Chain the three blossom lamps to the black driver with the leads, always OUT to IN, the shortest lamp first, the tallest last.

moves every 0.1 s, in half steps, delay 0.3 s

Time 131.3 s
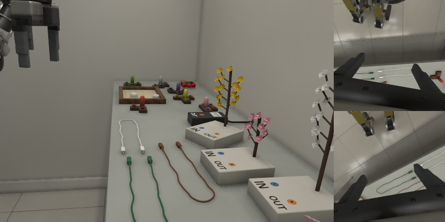C516 R430523416500600500515500599110e405481349 L409519468500600500515500599110e368483524

hold
B503500504
B510500515
B520501529
B529501544
B537502555
R501500503 L499500502 B544502565
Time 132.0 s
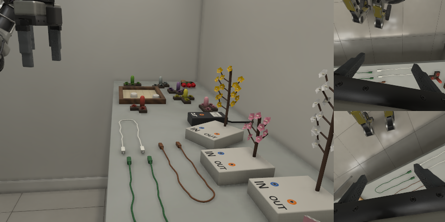C516 R432523418500600500512500599110e408481350 L410519469500600500513500599110e368483524

B548503571
B550503574
B549504573
B547503570
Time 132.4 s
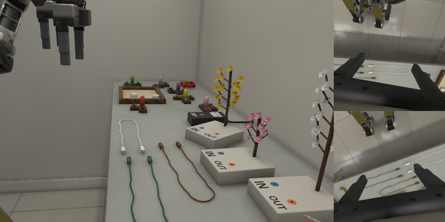C516 R446523432500600500495500600110e431481359 L416519478500600500495500600110e365483525

B542503563
B535502553
R498500499 B527501541
L498500499 B518500528
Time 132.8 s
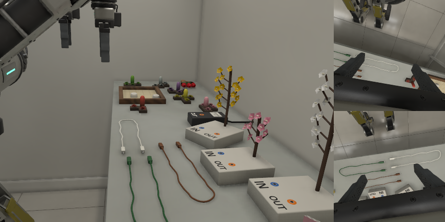C516 R461523452500600500474500597110e462481379 L421519491500600500474500597110e361483526

R499500497 B509500513
L501500498
hold
hold
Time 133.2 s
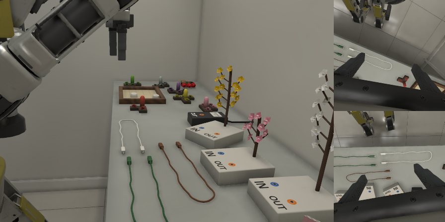C516 R466523464500600500464500593110e478481393 L423519498500600500464500593110e359483526

hold
hold
L514520509495500496460
L527542518492500489460
L544566528484500479460
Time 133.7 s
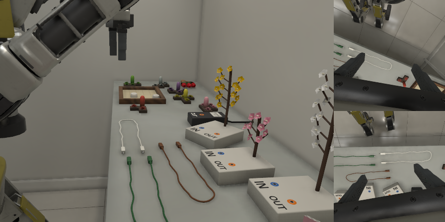C516 R466523463500600500464500593110e478481393 L423519498500600500464500593110e359483526

L554578531475500468500
L554576531474500467500
L549566528476500471500
L544558524480500473460
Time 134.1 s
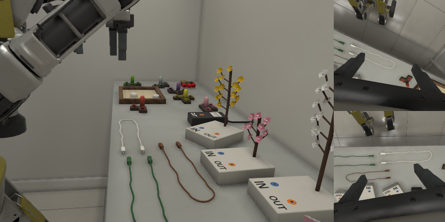C516 R466523463500600500464500593110e478481393 L428527502508599494464509593110e359491533

L542554518483500476460
L540552519484500479469e538656505
L537550520484500479500e525640485
L543560525477500473500e516644463
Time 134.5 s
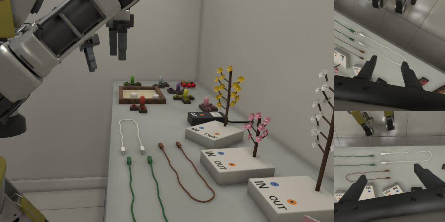C516 R466523463500600500464500593110e478481393 L439542508530592476469533589056e362522544

L554570531474500467500e506642445
L548566530479498474500
L532550520489498486500
L524528496494496499500
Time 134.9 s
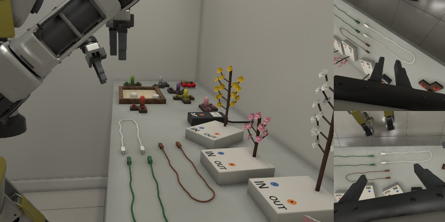C516 R466523463500600500464500593110e478481393 L448553512545581463477550583025e368554542

L526514470491494509500
L532504451481486520500
L536504440472478531500
L537502433468476538500e559482520
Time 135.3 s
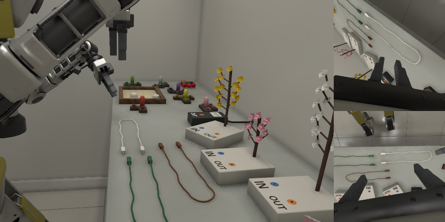C516 R466523463500600500464500593110e478481393 L456564516554571455482562576025e368569535

L538502432469474541500e575496510
L538502430469474541500e582506500
L538504432471474542500e584512492
L537504433473474542500
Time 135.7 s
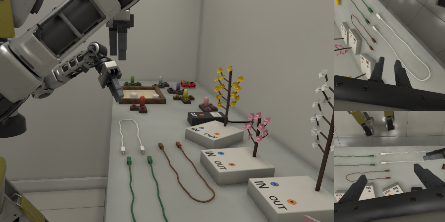C516 R466523463500600500464500593110e478481393 L463565504546573449460568561025e377564539

L538506434475472543500
L538510436476472544500
L535512437478474545500
L533514441481474549500
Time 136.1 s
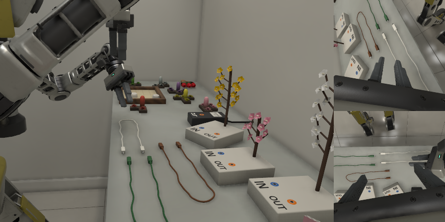C516 R466523463500600500464500593110e478481393 L471566489534574441430561536025e395566538

L530520443483472549500
L527526449483472549500
L525530452485474549500
L521530461489480537500
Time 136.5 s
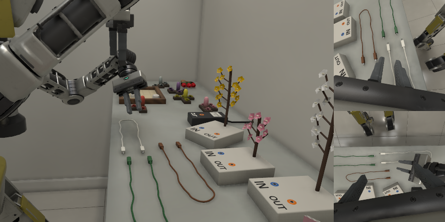C516 R466523463500600500464500593110e478481393 L479569476520573435408537512025e411568532

L516530472494488522500
L507522486
L503508495499498502500
hold
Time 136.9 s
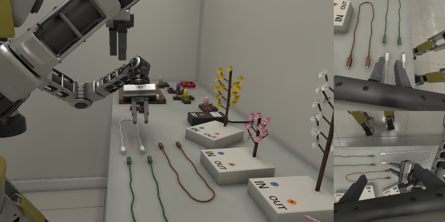C516 R466523463500600500464500593110e478481393 L484575465508571430400504492025e420570526

hold
hold
L503510488500498500500
L504522473500494500500
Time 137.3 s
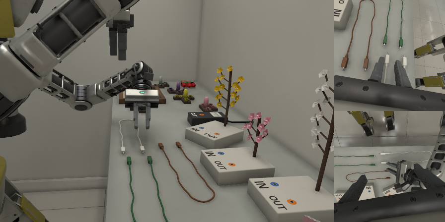C516 R466523463500600500464500593110e478481393 L485578463507570429401500490025e421571524

L504542464500492500500
L505558467500490500500e485534480
L503560479500492500500e482532482
L502552492
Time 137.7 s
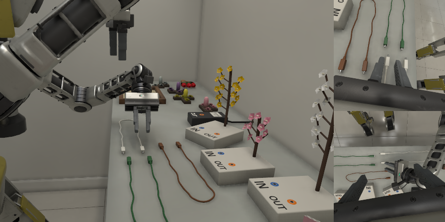C516 R466523463500600500464500593110e478481393 L486581460509570430401500487025e421573523

L501534498501498498500
L500518500
L500508500
hold
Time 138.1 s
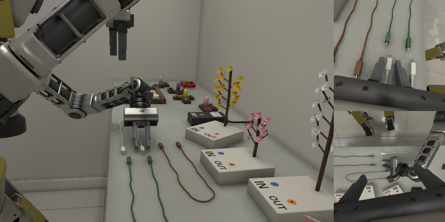C516 R466523463500600500464500593110e478481393 L486592456512570430401500483025e417578520

L500508500501500503475
hold
hold
hold
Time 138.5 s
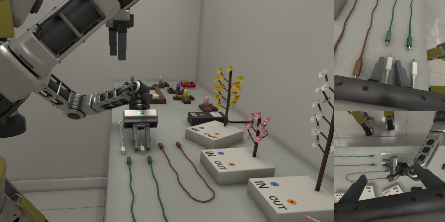C516 R466523463500600500464500593110e478481393 L486593456513570430402501482025e417579520

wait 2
L500482500
L505458504504502497500
L520438523514506480500
L535438543525514466500
L545446559533518458500
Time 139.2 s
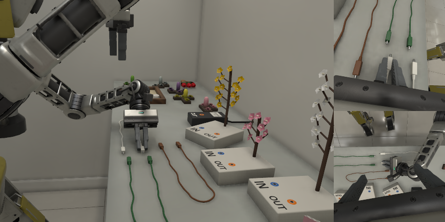C516 R466523463500600500464500593110e478481393 L486592456512571430402500482011e417579520

L549454564538520458500
L552460567540520459500
L555462571541522462500
L557466574543522465500
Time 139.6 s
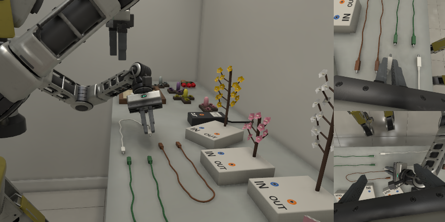C516 R466523463500600500464500593110e478481393 L493580464522577441403523493011e423570524

L560468578544522468500
L562470579545522471500
L561474581546522473500e515464505
L561478581547522476500e515470501
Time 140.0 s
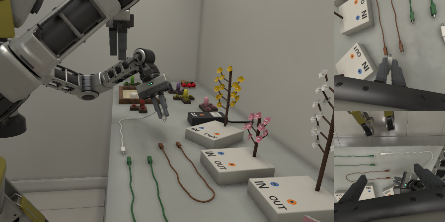C516 R466523463500600500464500593110e478481393 L504571479537584461414547519011e427560528

L561480581549522477500
L559486580552522481500
L557490579554522484500
L557496576555522487500
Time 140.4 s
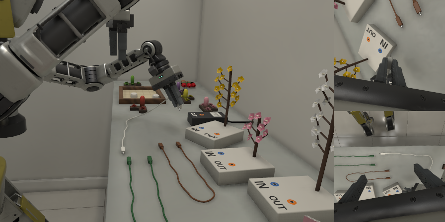C516 R466523463500600500464500593110e478481393 L517566496549585482429551549011e431552529

L554502573557522488500
L549510568558522490500
L546516562556520494500
L535522548541514498500
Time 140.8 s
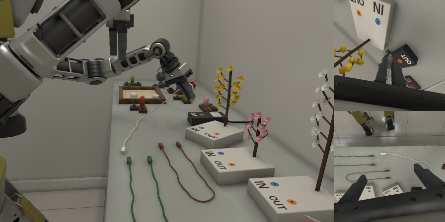C516 R466523463500600500464500593110e478481393 L530563513558581506445534576011e433545529

L525522532522506500500
L513516515509502500500
hold
L500502500
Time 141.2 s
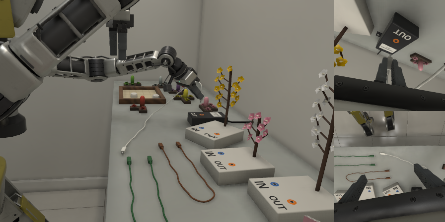C516 R466523463500600500464500593110e478481393 L539566526564572527458504591011e436543528

hold
L500506500
L502526501
L503548504
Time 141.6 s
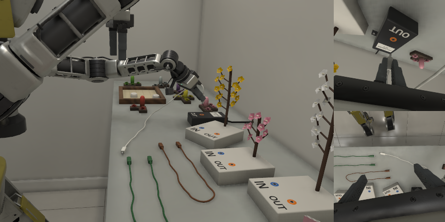C516 R466523463500600500464500593110e478481393 L541568528564571529459500591011e436544527

L503546504
L500532500
L501516498
hold
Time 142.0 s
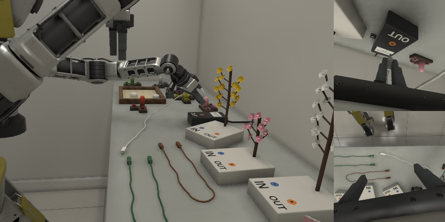C516 R466523463500600500464500593110e478481393 L541573529564571529458500591011e436546527

L500500500
hold
hold
hold
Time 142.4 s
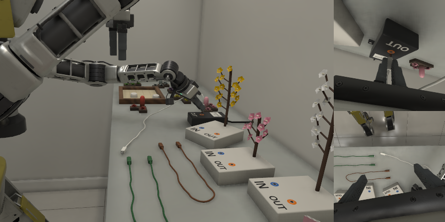C516 R466523463500600500464500593110e478481393 L541578529564571529458500591011e436548526

L500502500
L502506501
L502512501
L500516500
L496526498499500502500
L494536499497500505500
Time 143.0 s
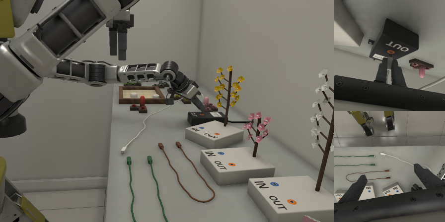C516 R466523463500600500464500593110e478481393 L541578529564571529458500591011e436548526

L494546499496500509500
L492554498497500512500
L490552497
L492544498
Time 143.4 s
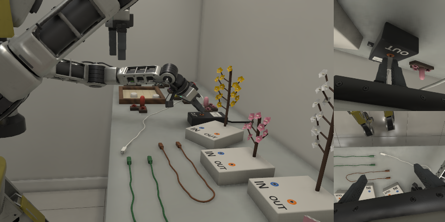C516 R466523463500600500464500593110e478481393 L541580529565570529459501591011e435549526

L494528499496500509500e503510495
L497512501497500507500e503506495
L499504502498500504500
L501496503
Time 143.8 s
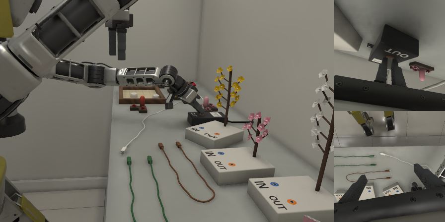C516 R466523463500600500464500593110e478481393 L541582529565570529459500591011e435549526

hold
hold
hold
hold
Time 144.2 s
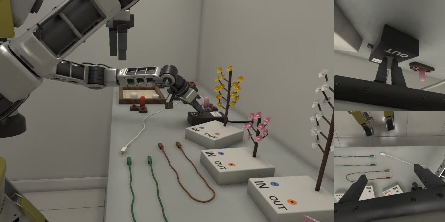C516 R466523463500600500464500593110e478481393 L541582529565571529459500591011e435550526

L501500503503500499514
hold
hold
hold
R502502496 L497498496
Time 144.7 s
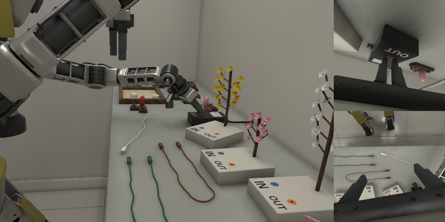C516 R466523463500600500464500593110e478481393 L541581529564571529459500591022e435550526

R510504480 L485482490
R521508457 L466466483497498501500
R534514430 L445452467488496503500
R543520412 L430452451475494506500
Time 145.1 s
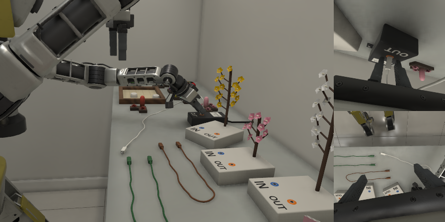C516 R466523463500600500464500593110e478481393 L541581529564571529459500591025e435550526

R547524403e527518402 L428462443462492510500
R547526403e519522400 L432474438451488514500
R546526405e514528402 L434484435447486519500
R546528405e510534405 L434488430448484521500
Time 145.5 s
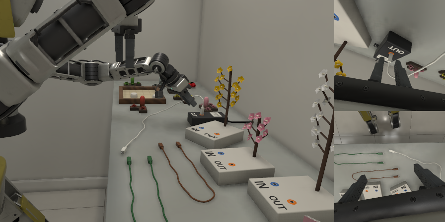C516 R474527447500600500464500593110e484483380 L529572521562575522456510589025e430548531

R547528403e504538404 L433490428448482524500
R547530403e496540407 L432494425449482527500
R546530405e490544411 L432498425451482528500
R548528405e484544414 L432500425454482531500
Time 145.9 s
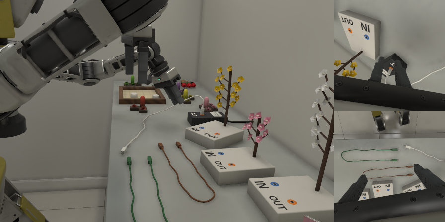C516 R484533427500600500464500593110e488489358 L515568507550587498444534575025e426548534

R549526404e477544418 L432504425457482535500
R545522406 L435506424458482537500
R534516425 L436510425459482540500
R523510451 L437512428460482541500
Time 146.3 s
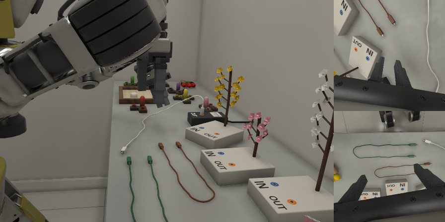C516 R494539406500600500464499593110e486499338 L500567491534590473427543553025e425552534

R513504477 L439516433464482543500
L442520436465484545500
L446524441466484548500
L450528447470486548500
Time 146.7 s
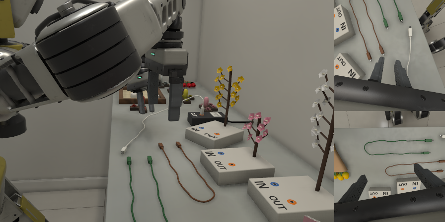C516 R501542392500600500464499593110e481506326 L487570476513586450410532530025e424557532

L458528458479492534500
L470526470489496519500
L485516486
L495506496
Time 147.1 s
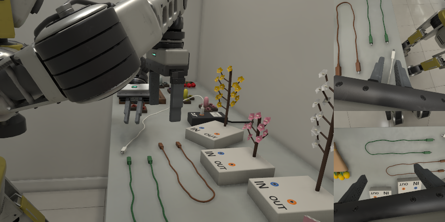C516 R501542392500600500464500593110e481507325 L476575464493573432401505516025e421565529

hold
hold
L499508488
L499520475500498500500
L496540467
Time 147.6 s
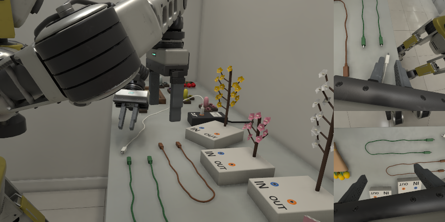C516 R501542392500600500464500593110e481507326 L473578461490571430401500515025e419568528

L498554468500498500500
L497556479
L500548491
L500534500
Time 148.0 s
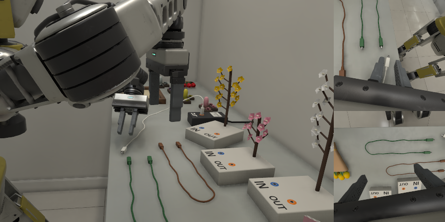C516 R501542392500600500464500593110e481507326 L472582456490571430401500514025e419571527

L500518500
L500506500
L500502500
L500502500500500500475
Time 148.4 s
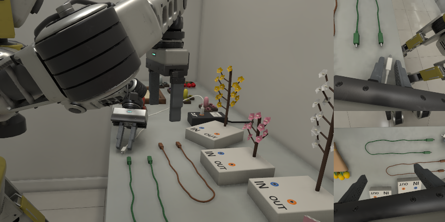C516 R501542392500600500464500593110e481507326 L472592453491570430401500513025e416575525

hold
hold
hold
R500500500
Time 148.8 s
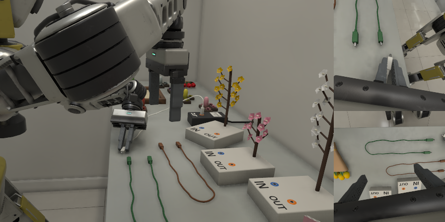C516 R501542392500600500464500593110e481507326 L472593453491571430401500513011e416575525

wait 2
L502478501
L504452500502500496500
L525438494510504480500
L544440488516512463500
L558448486521516452500
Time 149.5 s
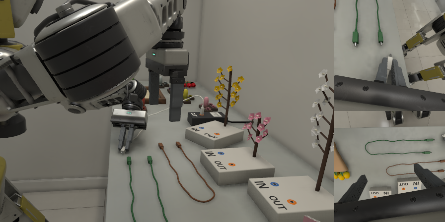C516 R501542392500600500464500593110e481507325 L472592454491570430401500513011e416574525

L562454486523518451500
L568460484527518453500e557464474
L570464483531520455500e557464470
L576466481532520456500
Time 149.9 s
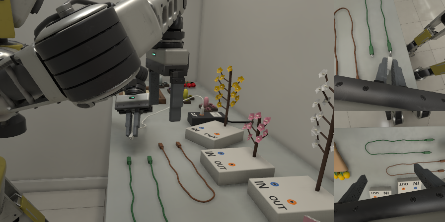C516 R501542392500600500464500593110e481507326 L480579452503578438405521521011e426568524

L578468482534520457500
L580470481535520459500
L580474481536520462500
L580478481539520465500
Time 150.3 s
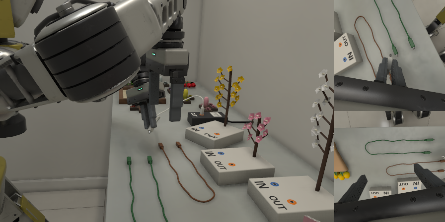C516 R501542392500600500464500593110e481506325 L495571448523586454420544542011e438559518

L580482481542522467500
L580488481544522468500
L578492482545520471500
L575498483549520472500
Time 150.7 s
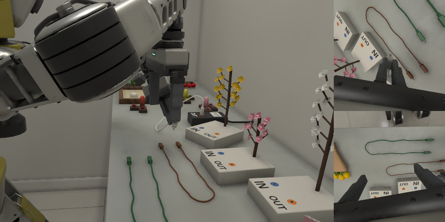C516 R501542392500600500464500593110e481506326 L512566444541587473442548565011e448548510

L572502484550520475500
L564510487552518479500
L556516489552516481500
L545522490537512487500
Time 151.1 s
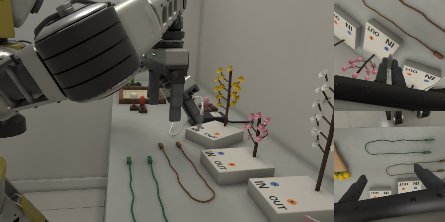C516 R501542392500600500464500593110e481506326 L529564440557582494463532587011e456538499

L533524491520506494500
L518518495508502497500
L505508498
hold
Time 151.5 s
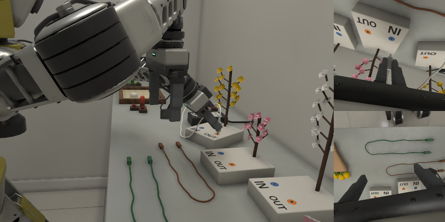C516 R501542392500600500464500593110e481506326 L541566437568572514476503597011e459533486

hold
hold
hold
L500526500
